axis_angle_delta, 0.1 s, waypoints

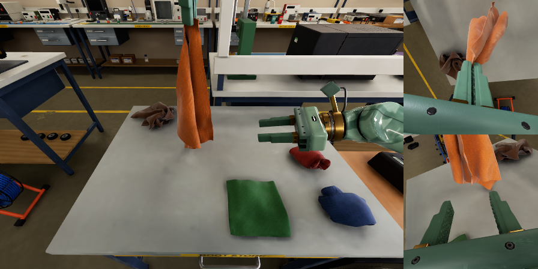R 498 -162 1003, 29 90 -34, 95 -31 -1, 50. L 556 23 1235, 25 0 -97, -84 51 -21, 2. Base. Head 0 43. Camera 197 0 1269, 73 0 -68, 0 -100 0

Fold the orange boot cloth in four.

right position: 0.0 0.1 0.0; rotation: -0.69 0.60 -0.39 0.6
left position: 0.0 0.1 -0.1; rotation: 0.84 -0.26 -0.49 0.3; gripper: 0.0
base: 0.0 0.0 0.0
